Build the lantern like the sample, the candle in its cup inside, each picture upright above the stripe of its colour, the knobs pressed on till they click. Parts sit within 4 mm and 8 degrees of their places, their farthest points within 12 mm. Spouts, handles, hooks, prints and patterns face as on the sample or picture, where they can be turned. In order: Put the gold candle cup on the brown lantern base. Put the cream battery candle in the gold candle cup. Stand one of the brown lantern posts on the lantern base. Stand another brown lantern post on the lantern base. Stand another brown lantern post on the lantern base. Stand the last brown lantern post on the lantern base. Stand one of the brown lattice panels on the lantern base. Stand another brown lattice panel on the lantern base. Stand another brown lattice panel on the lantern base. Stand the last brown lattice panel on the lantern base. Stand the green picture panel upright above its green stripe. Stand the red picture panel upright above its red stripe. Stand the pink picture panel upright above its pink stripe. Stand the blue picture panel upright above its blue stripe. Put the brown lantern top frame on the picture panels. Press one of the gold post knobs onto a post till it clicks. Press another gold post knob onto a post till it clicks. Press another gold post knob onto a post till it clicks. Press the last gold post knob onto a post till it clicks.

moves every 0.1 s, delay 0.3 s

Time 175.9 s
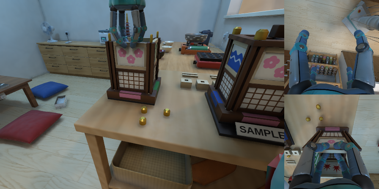C530 R492511340502600499448501585021t500484622i516500622m500518622r482500622e564458344 L381474210499600500576500565126t500573623i573500623m500427623r427500623e390440140 E459530

R530475512t500498501i502500501m500501501
R543487518t500496501i504500501m500503501r496500501
R550497520i504500500
R550504520
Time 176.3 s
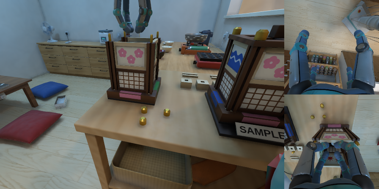C530 R496501342501600500447501585023t500482623i518500623m500518622r482500623e567453343 L381474210500600500576500565126t500573623i573500623m500427623r427500623e390440140 E459530

R549507520t500499500
R549508520501500500500m500501500
R549508520
R550508519500500500500
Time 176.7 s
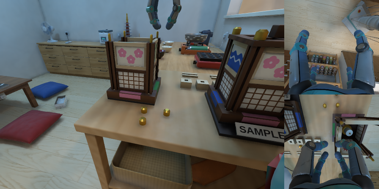C530 R517501352501600500447501585029t500479623i521500623m500521623r479500623e586452338 L381474210500600500576500565126t500573623i573500623m500427623r427500623e390440140 E459530

R550508519
R550508518
R551508515
R552508513
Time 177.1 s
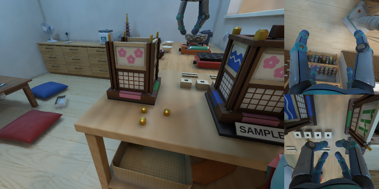C530 R539505361500600500447500585029t500479623i522500623m500521623r478500623e602450329 L381474210500600500576500565126t500573623i573500623m500427623r427500623e390440140 E459530

R552508512
R552508511
R552508509
R553508506e512495481
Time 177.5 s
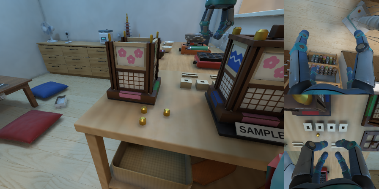C530 R561510368500600500448500585029t500479623i522500623m500521623r478500623e612447319 L381474210499600500576500565126t500573623i573500623m500427623r427500623e390440140 E459530

R553508504500500500500
R553508503
R554508501
R553508500
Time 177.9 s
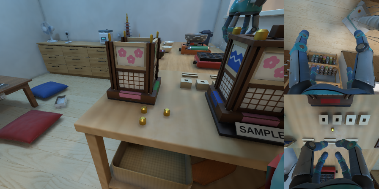C530 R584514372500600500448500585029t500479623i522500623m500521623r478500623e618443310 L381474210499600500576500565126t500573623i573500623m500427623r427500623e390440140 E459530

R553508499500500500500
R553508498
R553508498
R553508498500500500500
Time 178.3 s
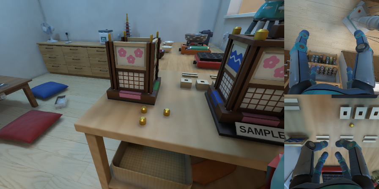C530 R607518373500600500448499585030t500479623i522500623m500521623r478500623e620442305 L381474210499600500576500565126t500573623i573500623m500427623r427500623e390440140 E459530

R552509498500500501500
R551511498
R546514498
R537516499
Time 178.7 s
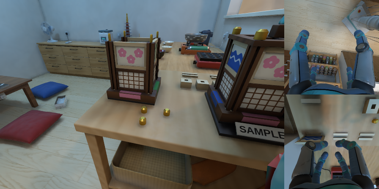C530 R630522372499600501448499585030t500479623i522500623m500521623r478500623e621442304 L381474210499600500576500565126t500573623i573500623m500427623r427500623e390440140 E459530

R522515499
R509512499
R502506500
hold
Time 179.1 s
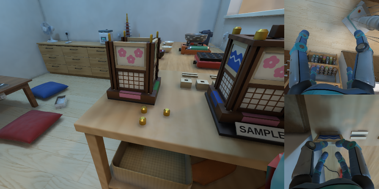C530 R648529372499600501448499585030t500479623i522500623m500521623r478500623e619447310 L381474210499600500576500565126t500573623i573500623m500427623r427500623e390440140 E459530

hold
hold
hold
R500507499
R500515499500501500500t500504500i496500500m500496500r505500500
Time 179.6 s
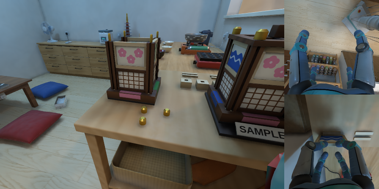C530 R649532372499600501448499585030t500479623i522500623m500521623r478500623e618449313 L381474210499600500576500565126t500573623i573500623m500427623r427500623e390440140 E459530

R500516500t500505500m500495500
R500512500t500505500i496500500m500495500r506500500
R500506500t500505500i495500500m500495500r506500500
Rt500505500i495500500m500495500r506500500
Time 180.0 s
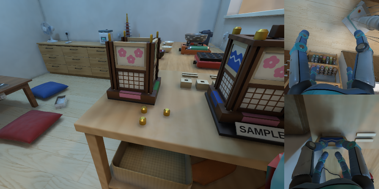C530 R649536372499600501449499586027t500480623i521500623m500520623r480500623e617451314 L381474210499600500576500565126t500573623i573500623m500427623r427500623e390440140 E459530

Rt500505500i495500500m500495500r506500500
Rt500500499i495500500m500494500r501500499
Rt500505497i494500497m500493496r508500496
Rt500513492i483500490m500482489r519500488
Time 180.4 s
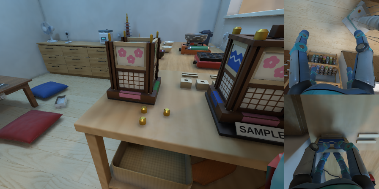C530 R649539372499600501449499586016t500485624i516500623m500515624r485500624e617452316 L381474210499600500576500565126t500573623i573500623m500427623r427500623e390440140 E459530

R500498499t500520488i475500482m500474481r528500481
R500493499t500520488i474500482m500473481r528500481
R499486500500499500500m500475482
R494476500500496500500
R488469499500493500500
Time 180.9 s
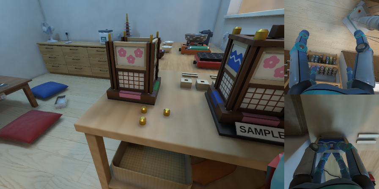C530 R649538372499600501449499586012t500487622i513500622m500512622r488500623e617452316 L381474210499600500576500565126t500573623i573500623m500427623r427500623e390440140 E459530

R474467497500490501500
R460468497500487501500
R452473497500485500500e509488477
R449478496500486500500
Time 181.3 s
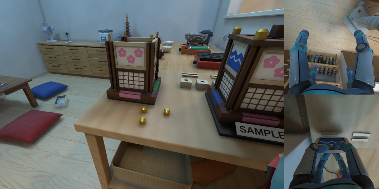C530 R646529372499600501444499583011t500488622i513500622m500512622r488500622e619447310 L381474210499600500576500565126t500573623i573500623m500427623r427500623e390440140 E459530

R448481496500487500500
R448483496500487500500
R447483496500487500500
R447483497500487500500
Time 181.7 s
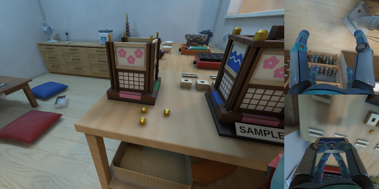C530 R627518370499600501428498569011t500488622i513500622m500512622r488500622e623442301 L381474210499600500576500565126t500573623i573500623m500427623r427500623e390440140 E459530

R447483497500488501500
R447483496499488501500
R447482496499487500500
R447482496500487500500
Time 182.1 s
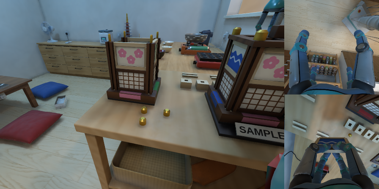C530 R604510368499600501416499554011t500488622i513500622m500512622r488500622e623440299 L381474210499600500576500565126t500573623i573500623m500427623r427500623e390440140 E459530

R447483496500488501500
R447483496500488501500
R447482497500487500500
R447482497500487500500i475499483m500475483r526499482
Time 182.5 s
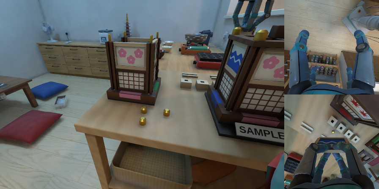C530 R580503366499600500407499537011t500488622i513500622m500512622r488500622e620441305 L381474210499600500576500565126t500573623i573500623m500427623r427500623e390440140 E459530

R447483496500488501500
R447483496500488501500i475499483r526499482
R447482496500487500500i475499483r526499482
R447482496500487500500i475499483r526499482e462506530
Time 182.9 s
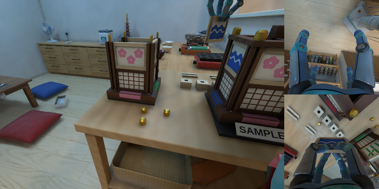C530 R557495365499600500402499518011t500488622i513500622m500512622r488500622e613445317 L381474210499600500576500565126t500573623i573500623m500427623r427500623e390440140 E459530

R447483496500488500500i475499483r526499482e459501526
R447482496500488500500i475499483r526499482e455501524
R448482496500487500500i475499483r526499482e453501521
R447483496500487500500i475498483r526498482e451499517
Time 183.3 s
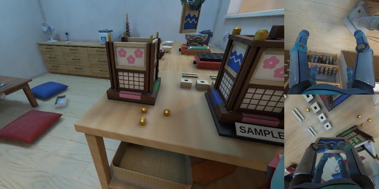C530 R534488363499600500400499499011t500488622i512500622m500512622r488500622e598448331 L381474210499600500576500565126t500573623i573500623m500427623r427500623e390440140 E459530

R447483495500488501500i475498483r526498482
R447484495500487501500i475498483r526498482e449492507
R449489496500485500500i475498483r526498482e450489502
R451496496501484500500i475498483r526498482
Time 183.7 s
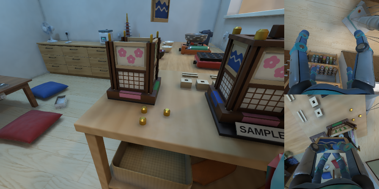C530 R510481361500600500402499480011t500488622i512500622m500512622r488500622e577448340 L381474210499600500576500565126t500573623i573500623m500427623r427500623e390440140 E459530

R462511497501485501500i475498483r526498482
R475524498500487501500i475498483r526498482
R489524499500493500500i475498483r526498482
R497517499i475498483r526498482
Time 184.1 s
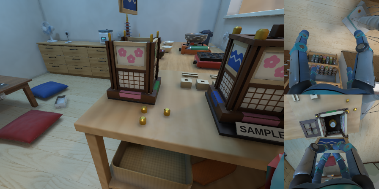C530 R488476359500600499409499459011t500488622i512500622m500512622r488500622e555445342 L381474210499600500576500565126t500573623i573500623m500427623r427500623e390440140 E459530

R501508499i475498483r526498482
Ri475498483r526498482
Ri475498483r526498482
Ri475498483r526498482
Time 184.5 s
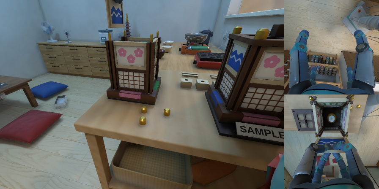C530 R480486358499600499414499448011t500488622i512500622m500512622r488500622e550450342 L381474210499600500576500565126t500573623i573500623m500427623r427500623e390440140 E459530

Ri475498483r526498482
Ri475498483r526498482
R500499499501500500500i475498483r526498482
R500500499502500500500i475498483m499475483r526498482
R500501499503500500500i475498483m499475483r526498482
R501502499i475498483m499475483r526498482
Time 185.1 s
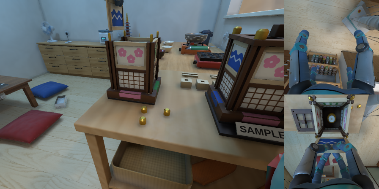C530 R481487358499600499414499449011t500488622i512500622m500512622r488500622e550450343 L381474210499600500576500565126t500573623i573500623m500427623r427500623e390440140 E459530

R501504499i475497483m499475483r526497483
R501504499i475497483m499475483r526497483
R501504499i475497483m499475483r526497483
R500504499i475497483m499475483r526497482
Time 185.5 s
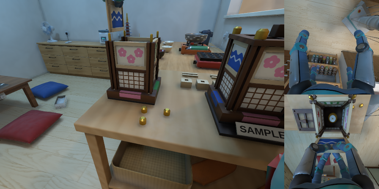C530 R481488358499600503414501449011t500488622i512500622m500512622r488500622e551450343 L381474210499600500576500565126t500573623i573500623m500427623r427500623e390440140 E459530

R500505499i475497483m499475483r526497482
R501504499i475497483m499475483r526497482
R501504500i475497483m499475483r526497482
R500504500i475497483m499475483r526497482
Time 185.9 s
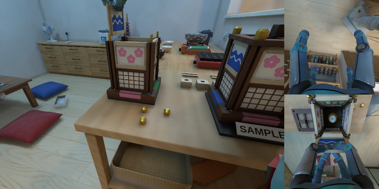C530 R481490358499600503414501449011t500488622i512500622m500512622r488500623e551451343 L381474210499600500576500565126t500573623i573500623m500427623r427500623e390440140 E459530

R500504499i475497483m499475483r526497482
R501504499i475497483m499475483r526497482
R501503499i475497483m499475483r526497482
Ri475497483m499475483r526497482
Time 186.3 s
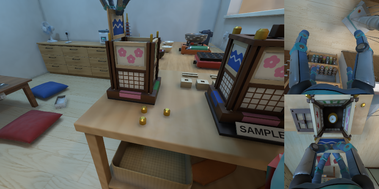C530 R481493358499600503414501449011t500488622i512500622m500512622r488500623e552452343 L381474210499600500576500565126t500573623i573500623m500427623r427500623e390440140 E459530

Ri475497483m499475483r526497482
Ri475497483m499475483r526497482
Ri475497483m499475483r526497482
R501501500i475497483m499475483r526497482
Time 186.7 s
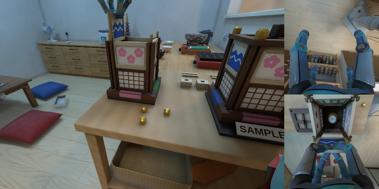C530 R481494358499600503414501449011t500488622i512500622m500512622r488500623e552453343 L381474210499600500576500565126t500573623i573500623m500427623r427500623e390440140 E459530

R501507500i475497483m499475483r526497482
R501516500i475497483m499475483r526497482e502504501
R500526499500499500500i475497483m499476483r526497482
R500529499i475497483m499476483r526497482
R500525499i475497483m499476483r526497482
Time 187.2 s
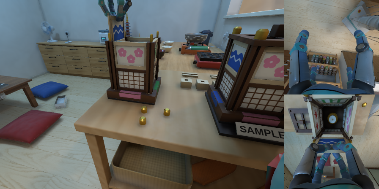C530 R481497358499600502414501449011t500488622i512500622m500512622r488500623e552454344 L381474210499600500576500565126t500573623i573500623m500427623r427500623e390440140 E459530

R500517499i475497483m499476483r526497482
R501510499i475497483m499476483r526497482
R501505500t500510495i487498493m499487493r514498493
R501502500t500499500i499500500m500499500r501500500
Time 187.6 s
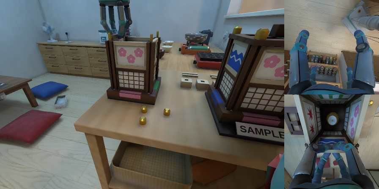C530 R480509358500600502415501448011t500488622i512500622m500512622r488500623e553458344 L381474210499600500576500565126t500573623i573500623m500427623r427500623e390440140 E459530

Rt500499500i501500500m500501500r499500500
Rt500498500i502500500m500502500r498500500
Rt500497499i503500499m500503499r497500499
hold
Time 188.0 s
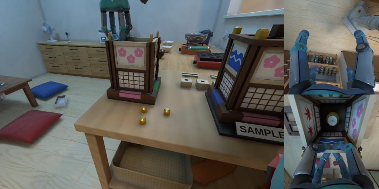C530 R480511358499600502415501448014t500486623i514500623m500513623r487500623e553460345 L381474210499600500576500565126t500573623i573500623m500427623r427500623e390440140 E459530

Rm500502499r498500499
R500495499t500499500i502500500
R500489500i501500500m500501500r498500500
R501477500500502500500t500499501i501500501m500502501r498500501
R502465501500505500500i501500501r498500501
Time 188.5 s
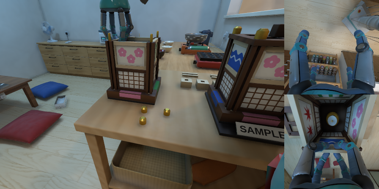C530 R481511358499600502415501448020t500483622i517500622m500516622r484500623e553460345 L381474210499600500576500565126t500573623i573500623m500427623r427500623e390440140 E459530

R505463509500509500500t500499501m500502501
R511471521499514500500r499500500
R516485531499518501500t500495500i505500500m500506500r495500500
R519499538500519501500t500495500r495500500e506497500
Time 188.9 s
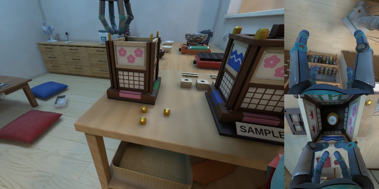C530 R481503358500600502413501451022t500482623i518500622m500518622r482500623e553457344 L381474210499600500576500565126t500573623i573500623m500427623r427500623e390440140 E459530

R521508542500519500500m500505500
R522514545500518500500
R523520545499518500500
R521522541499519500500
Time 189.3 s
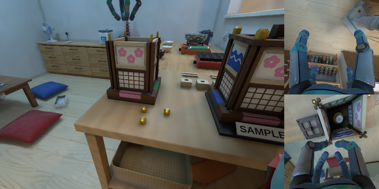C530 R487496371499600501403500474030t500478623i521500623m500521623r479500623e554454344 L381474210499600500576500565126t500573623i573500623m500427623r427500623e390440140 E459530

R518526535500519500500
R515533530501517501500
R511542521501514501500
R506550510500509500500
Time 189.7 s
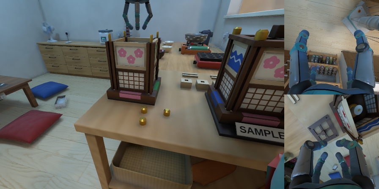C530 R496504390499600499400499502034t500477623i523500623m500524623r477500623e552459344 L381474210499600500576500565126t500573623i573500623m500427623r427500623e390440140 E459530

R502552502500504500500
R500548499
R500537499
R500524499e496510499
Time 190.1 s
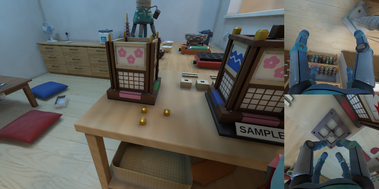C530 R500523400499600499403499523034t500477623i523500623m500524623r477500623e548468345 L381474210499600500576500565126t500573623i573500623m500427623r427500623e390440140 E459530

R501512500
R500503499
hold
hold
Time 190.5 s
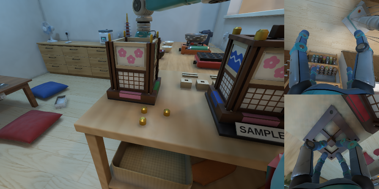C530 R500540400499600499403499524034t500477623i523500623m500524623r477500623e547477344 L381474210499600500576500565126t500573623i573500623m500427623r427500623e390440140 E459530

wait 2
R501502500
R501507500
R500512499
R501514499t500504500i497500500m500497500r504500500
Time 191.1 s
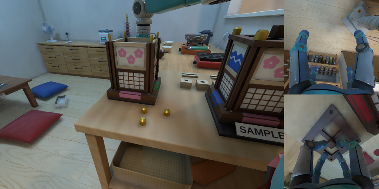C530 R500542400498600500403499524034t500477623i523500623m500524623r477500623e547477344 L381474210499600500576500565126t500573623i573500623m500427623r427500623e390440140 E459530

R501512500t500505500i496500500m500496500r505500500
R500507500t500505500r505500500
Rt500505500i496500500m500496500r505500500
Rt500505500i496500500m500496500r505500500
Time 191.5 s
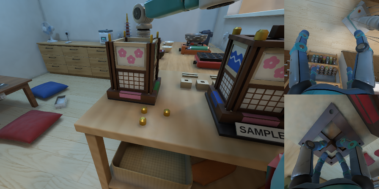C530 R500547400498600499403499524033t500477623i523500623m500524623r477500623e546480344 L381474210499600500576500565126t500573623i573500623m500427623r427500623e390440140 E459530

Rt500505500i496500501m500496501r505500500
R501499499t500505500i496500501m500496501r506500500
Rt500500499i495500500m500498500r501500499
Rt500506497i492500496m500491496r509500496
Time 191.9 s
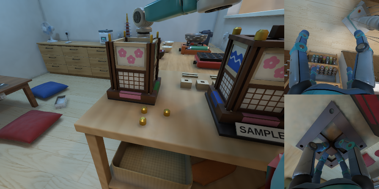C530 R500549400498600500403499524023t500483623i519500623m500519623r483500623e545482343 L381474210499600500576500565126t500573623i573500623m500427623r427500623e390440140 E459530

Rt500516490i478500486m500477486r524500485
Rt500524484i468500476m500467476r534500475
R500497500t500519488i474500482m500473482r528500481
R500492500m500474483
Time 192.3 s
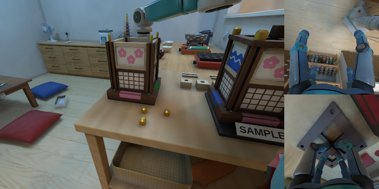C530 R500549400498600500403498524019t500485623i516500624m500517624r484500624e545481344 L381474210499600500576500565126t500573623i573500623m500427623r427500623e390440140 E459530

R500484500t500518489i475500483
R501471499
R500459499
R500450500t500520487i472500480m500471480r530500478
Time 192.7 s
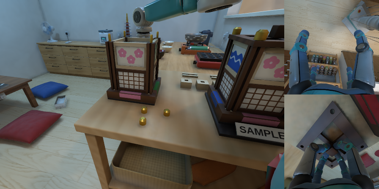C530 R500548400498600499403499524016t500487622i515500622m500516623r486500623e545481344 L381474210499600500576500565126t500573623i573500623m500427623r427500623e390440140 E459530

R500445500t500523485i469500476m500468476r533500474
R501443499t500525483i466500473m500465473r535500471e501470501
R501443498
R500443496500501500500
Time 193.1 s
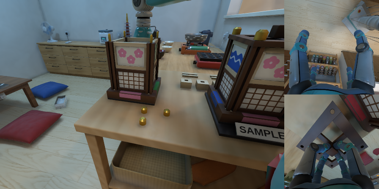C530 R500533400498600500403498524016t500487622i515500622m500516623r486500623e548473345 L381474210499600500576500565126t500573623i573500623m500427623r427500623e390440140 E459530

R499446491r535500471
R497456476
R495467461
R495478451500499500500e532487498
